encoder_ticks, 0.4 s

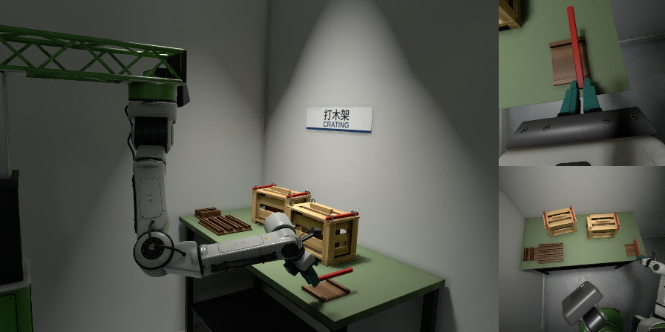R joints 115 39 -86 99 -126 66 -25, 717 -316 872, 60 0 -80, 1 -100 0, 12. Torso joints 494. Base. Camera 1 -1080 1355, 53 84 -14, 85 -53 3
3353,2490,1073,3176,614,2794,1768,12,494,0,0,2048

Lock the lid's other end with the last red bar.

3355,2480,1073,3216,593,2819,1797,0,494,0,0,2048
